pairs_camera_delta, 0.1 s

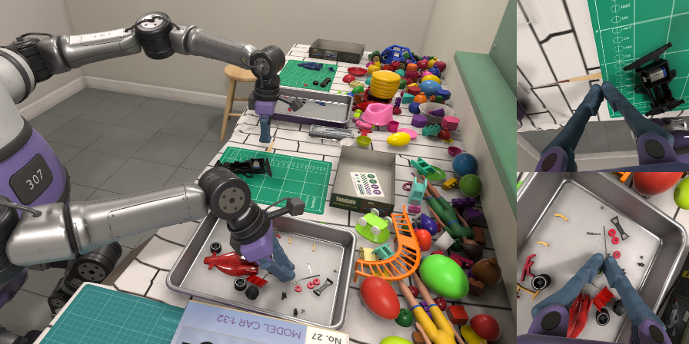R 50 181 690, 50 71 49, -3 58 -81, 2. L 19 -96 1032, -2 81 58, -17 57 -80, 0. Camera 573, 2 -81 -58

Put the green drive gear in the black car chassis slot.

R: position x=+0 y=-8 z=-4 rotation rx=+0.0 ry=+0.1 rz=-0.2 grip=-2 | L: position x=+0 y=+0 z=+0 grip=+1
